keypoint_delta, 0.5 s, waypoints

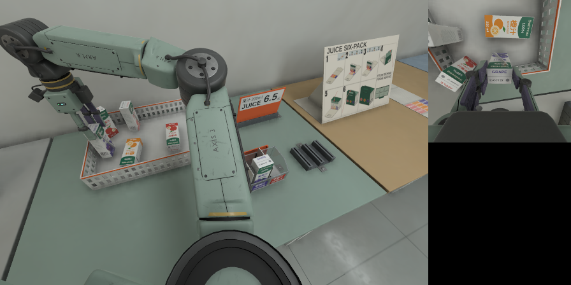R -376 366 389, 0 100 0, 15 0 -99, 47. Base. Head 15 48. Camera 1322, 0 74 67, 100 0 0

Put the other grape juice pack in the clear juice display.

R597436485480499488519499510 B500500500 E500499
